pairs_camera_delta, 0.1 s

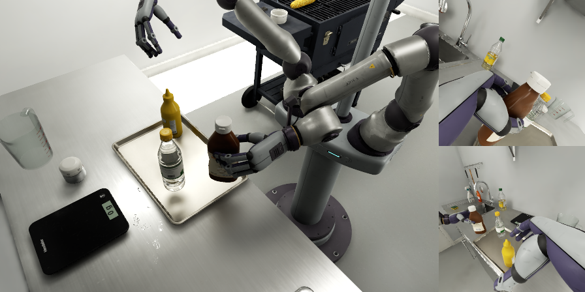R -161 -320 994, 55 76 35, -49 63 -60, 96, tips 17 -5 137, 28 108 138, 6 107 138, -17 108 134. L 14 8 815, -86 -3 51, 40 -66 64, 45, tips 17 -19 137, 25 -82 138, 5 -81 138, -14 -77 134. Camera 768, -1 -70 -72

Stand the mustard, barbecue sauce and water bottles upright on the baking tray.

R: position x=+0 y=+0 z=+0 grip=+1 thumb thumb_x=+0 thumb_y=-1 thumb_z=+0 index index_x=+0 index_y=+0 index_z=+0 middle middle_x=+0 middle_y=+0 middle_z=+0 ring ring_x=+0 ring_y=+0 ring_z=+0 | L: position x=-13 y=-13 z=+30 rotation rx=+0.0 ry=+2.4 rz=+2.5 grip=-15 thumb thumb_x=+3 thumb_y=-30 thumb_z=-7 index index_x=-1 index_y=+18 index_z=-4 middle middle_x=+0 middle_y=+9 middle_z=-2 ring ring_x=+0 ring_y=+4 ring_z=-1
